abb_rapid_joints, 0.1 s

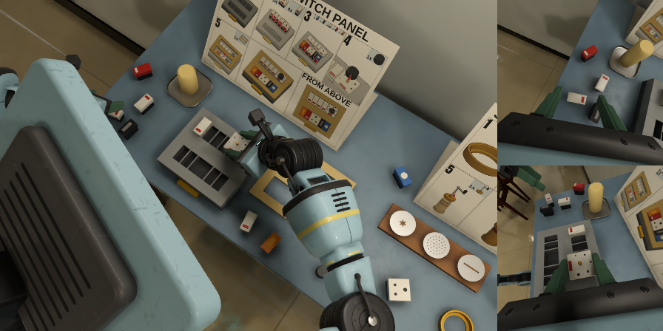R joints 98 27 -80 85 -79 53 -41, 558 9 101, 2 70 -71, 100 -3 0, 44. L joints 97 72 -87 132 -138 74 79, 473 328 94, 54 10 -84, 19 -98 1, 65. Torso joints 405. Base. Camera 247 -248 1082, 27 20 -94, 58 -82 -1
T_ROB_R: MoveAbsJ [97.6,26.9,-79.9,84.6,-79.3,52.9,-41.3], vmax, fine, tool0;
T_ROB_R: g_MoveTo 43.7;
T_ROB_L: MoveAbsJ [97.2,71.9,-86.8,132.1,-137.6,73.9,79.1], vmax, fine, tool0;
T_ROB_L: g_MoveTo 64.7;
Set_torso [405.3];
Set_base [0.0,0.0,0.0];

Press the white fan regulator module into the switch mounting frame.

T_ROB_R: MoveAbsJ [96.5,26.6,-80.1,83.9,-79.7,52.1,-42.2], vmax, fine, tool0;
T_ROB_R: g_MoveTo 33.9;
